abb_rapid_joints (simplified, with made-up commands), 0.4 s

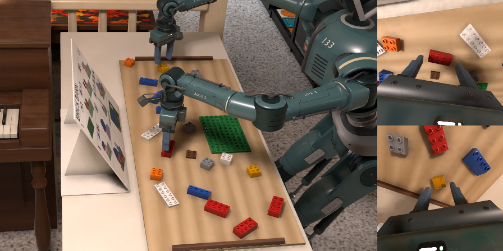R joints 97 32 -111 58 -76 78 -112, 600 -276 63, 0 0 -100, 69 72 0, 48. L joints 88 29 -93 67 91 -86 27, 579 197 61, -1 0 -100, -19 -98 0, 80. Torso joints 344. Base. Camera 653 1668 1189, -7 -80 -59, -100 2 9
T_ROB_R: MoveAbsJ [96.9,32.0,-110.9,58.4,-75.7,78.4,-112.3], v10, fine, tool0;
T_ROB_R: g_MoveTo 47.8;
T_ROB_L: MoveAbsJ [88.5,29.2,-93.4,66.6,90.6,-86.0,26.6], v10, fine, tool0;
T_ROB_L: g_MoveTo 80.0;
Set_torso [344.5];
Set_base [0.0,0.0,0.0];

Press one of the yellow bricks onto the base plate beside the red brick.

T_ROB_R: MoveAbsJ [97.0,32.1,-110.9,58.5,-75.7,78.3,-112.3], v10, fine, tool0;
T_ROB_L: MoveAbsJ [86.7,29.0,-93.6,66.1,89.7,-84.4,26.4], v50, fine, tool0;
